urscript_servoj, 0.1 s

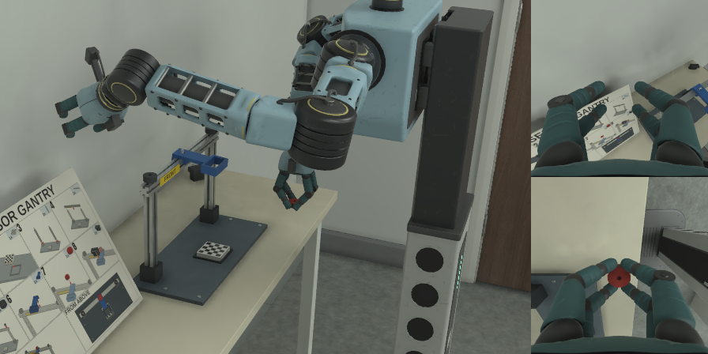R joints 67 35 -116 128 49 -74 -76, 242 -84 67, 0 1 -100, -100 0 0, 3, tips 19 -10 129, 19 9 130, -19 9 129, -19 -10 130. L joints 105 105 -96 106 -60 53 -129, 484 440 401, 70 -42 -57, -51 -86 0, 38, tips 18 27 131, 19 -27 131, -19 -27 131, -19 27 131. Torso joints 755. Base. Camera -283 1666 924, 30 -87 -40, -94 -34 4
servoj([1.1706, 0.6052, -2.0196, 2.2332, 0.8615, -1.2846, -1.3321]) # right
rq_move(247) # right
set_thumb([0.019, -0.010, 0.129]) # right
set_index([0.019, 0.009, 0.130]) # right
set_middle([-0.019, 0.009, 0.129]) # right
set_ring([-0.019, -0.010, 0.130]) # right
servoj([1.8310, 1.8391, -1.6708, 1.8511, -1.0512, 0.9175, -2.2440]) # left
rq_move(168) # left
set_thumb([0.018, 0.027, 0.131]) # left
set_index([0.019, -0.027, 0.131]) # left
set_middle([-0.019, -0.027, 0.131]) # left
set_ring([-0.019, 0.027, 0.131]) # left
set_torso([0.755])
set_base([0.000, 0.000, 0.0000])

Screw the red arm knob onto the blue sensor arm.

servoj([1.3100, 0.5634, -1.8841, 2.3046, 1.0924, -1.3917, -1.4116]) # right
rq_move(255) # right
set_thumb([0.019, -0.006, 0.128]) # right
set_index([0.019, -0.001, 0.126]) # right
set_middle([-0.019, 0.001, 0.126]) # right
set_ring([-0.019, 0.001, 0.126]) # right
servoj([1.8305, 1.8389, -1.6720, 1.8501, -1.0506, 0.9168, -2.2456]) # left
set_index([0.019, -0.027, 0.132]) # left
set_middle([-0.019, -0.026, 0.131]) # left
set_base([0.000, 0.000, -0.0001])
